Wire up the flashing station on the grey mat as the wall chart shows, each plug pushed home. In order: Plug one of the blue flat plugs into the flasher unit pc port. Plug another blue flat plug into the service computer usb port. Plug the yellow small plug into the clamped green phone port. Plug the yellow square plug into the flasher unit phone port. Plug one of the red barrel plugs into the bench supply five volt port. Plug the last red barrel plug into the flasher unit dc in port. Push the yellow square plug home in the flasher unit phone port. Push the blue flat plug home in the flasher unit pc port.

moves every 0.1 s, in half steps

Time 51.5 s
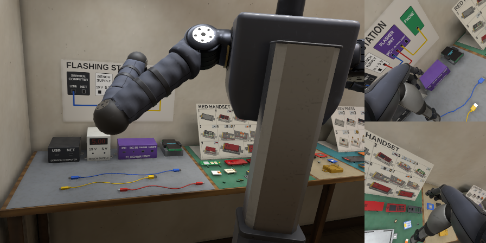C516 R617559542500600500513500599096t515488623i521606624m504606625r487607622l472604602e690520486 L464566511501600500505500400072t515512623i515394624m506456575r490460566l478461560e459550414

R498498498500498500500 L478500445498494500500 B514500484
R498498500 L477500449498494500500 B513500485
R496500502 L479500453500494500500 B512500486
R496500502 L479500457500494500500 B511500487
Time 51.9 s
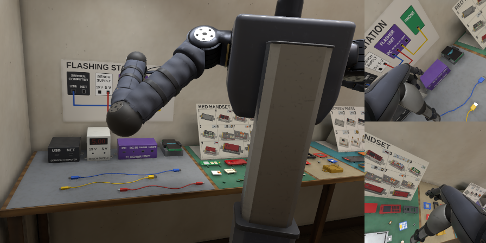C516 R624559546500600500518500598096t515488623i521606624m504606625r487607622l472604602e693520486 L463566511500600500506500400072t515512623i515394624m506456575r490460566l478461560e467550414

R496500502 L481500461498494500500 B510500489
R496500502500498500500 L485500466500494500500 B508500491
R494500502 L487500470500496500500 B506500492
R494498500 L487500476500496500500 B505500494
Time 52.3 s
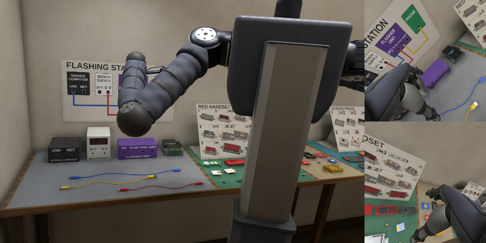C516 R627559548500600500520500598096t515488623i521606624m504606625r487607622l472604602e694520487 L463566510500600500507500400072t515512623i515394624m506456575r490460566l478461560e473550414

R494498502 L491500482 B504500496
R494500504500498500500 L492500488 B502500498
R494500504 L494500492500498500500
R494500502500498500500 L496500494
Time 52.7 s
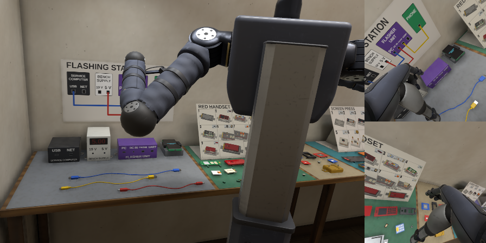C516 R627559550500600500520500598096t515488623i521606624m504606625r487607622l472604602e694520488 L462566509500600500508500400072t515512623i515394624m506456575r490460566l478461560e475549413

L498500496
R498500500 L498500496
hold
hold
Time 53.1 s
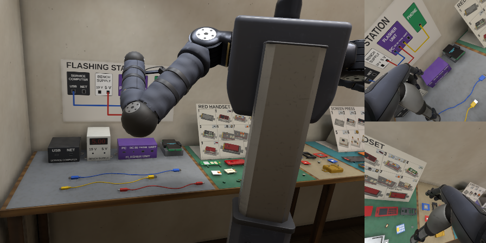C516 R626559550500600500519500598096t515488623i521606624m504606625r487607622l472604602e694520489 L461566508500600500508500400072t515512623i515394624m506456575r490460566l478461560e476549412

hold
L500514504t500493502i500507502e514522510
L502530510t500488502i500511502e525540521
L504538514500498500500t500489501i500512501e526534517
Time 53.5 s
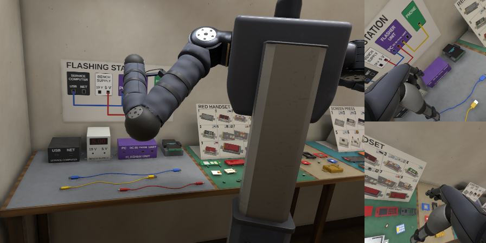C516 R626559549500600500519500598096t515488623i521606624m504606625r487607622l472604602e694520489 L461569509501600500508500400061t515506625i515402626m506456575r490460566l478461560e478553415

L506540514t500490498i500511495e520522509
L508544514500498502500t500492494i500510490
L510546514500496502500t500490488i501512483
L516548514500496500500t501489484i501511487
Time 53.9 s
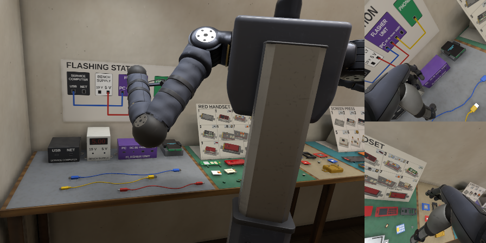C516 R626559550500600500519500598096t515488623i521606624m504606625r487607622l472604602e694520489 L463579512500600500510500401039t516492619i516419615m506456575r490460566l478461560e483558416

L518548517500496500500t501489488i501510493
L520548517500496500500t501488494i501509499e522514503
L524550513500496500500t500491498i500505500e516506494
L530548509500496500500t500498499i500501499r500500499e508496488
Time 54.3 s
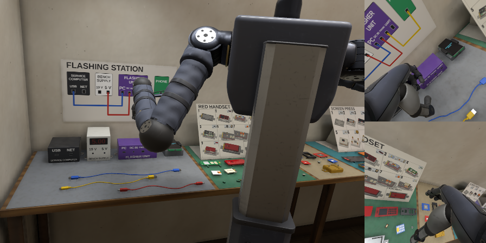C516 R626559550500600500519500598096t515488623i521606624m504606625r487607622l472604602e694520489 L467590516500600500513500401019t517477607i517431608m506456575r490460566l478461560e487561417

L536548507500494500500t500495498i501506497m500500497r500500498l501500498e502492486
L544546507500492500500t500500499i500501500m500500499r500499500l501500500e512498490
L552544509502492500500i500501501e516502494
L560542510502492500500t501495499i501505499m500500499r500500498l500500499e512502494
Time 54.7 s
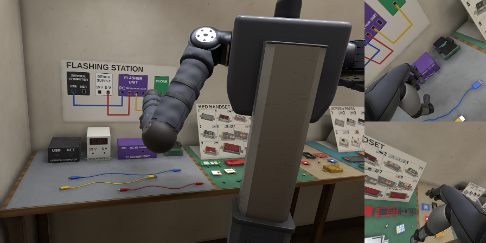C516 R626559550500600500519500598096t515488623i521606624m504606625r487607622l472604602e694520489 L477600518500600500519500402016t517476606i517433607m506456573r490459566l479461559e489560415

L564544508500492500500t501499501i500499501m500500501r500501500l500500501e510504498
L562542506500492500500t500500501r500500501l500500501e510506502
L558540504500492500500i499496501l500500501e508508504
L552538503500494500500e502506506
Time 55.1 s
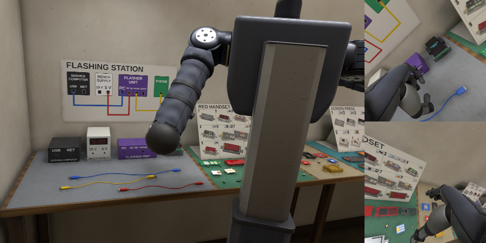C516 R626559550500600500519500598096t515488623i521606624m504606625r487607622l472604602e694520489 L490610519500600500525500403015t517474606i517432608m506457574r490460566l479461560e492562415

L544536503500494500500e496504508
L536536503e494502508
L528534503500496500500e494504510
L522532501e494504510
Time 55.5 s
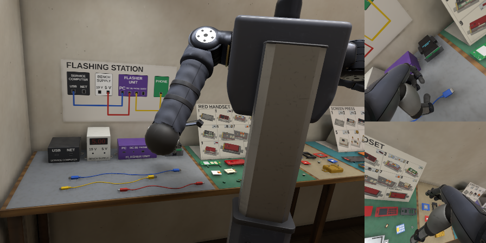C516 R626559550500600500519500598096t515488623i521606624m504606625r487607622l472604602e694520489 L499618520500600500528500404015t517474606i517431608m506457574r490460566l479461560e491563417

L522532501500498500500e504508506
L520530501e502506508
L516526500500498498500e492504510
L512524500e496504508
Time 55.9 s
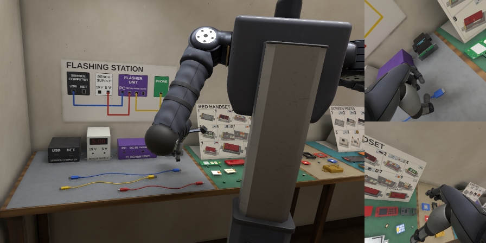C516 R626559550500600500519500598096t515488623i521606624m504606625r487607622l472604602e694520489 L503624520500600500530500405015t517474606i517431608m506457574r490460566l479461560e490564419

L510522500500498500500e508506504
L506518500
L504514500
L504508500
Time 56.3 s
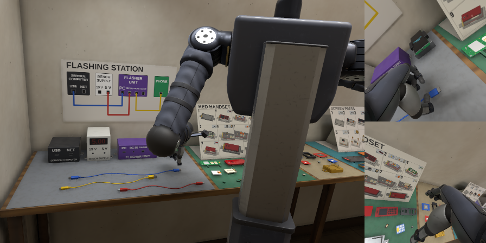C516 R626559550500600500519500598096t515488623i521606624m504606625r487607622l472604602e694520489 L505628520500600500531500405015t517474606i517431608m506457574r490460566l479461560e492565420

hold
hold
L498500500
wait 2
L496510498
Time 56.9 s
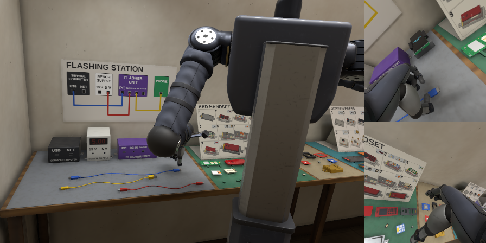C516 R626559550500600500519500598096t515488623i521606624m504606625r487607622l472604602e694520489 L505629520500600500531500405015t517474606i517431608m506457574r490460566l479461560e492565420

L494520494
L494526494e496498498
L496526494e492498502
L498524498e496500504
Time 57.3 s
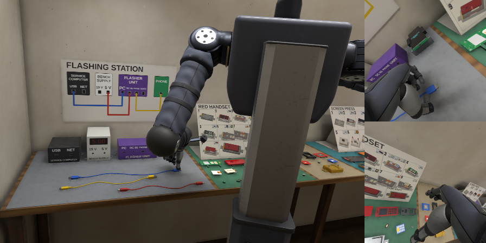C516 R626559550500600500519500598096t515488623i521606624m504606625r487607622l472604602e694520489 L503634519500600500531500405015t517474606i517431608m506457574r490460566l479461560e491565420

L500520500e500502504
L500514500e496502504
L500510498e490500504
Le492498504
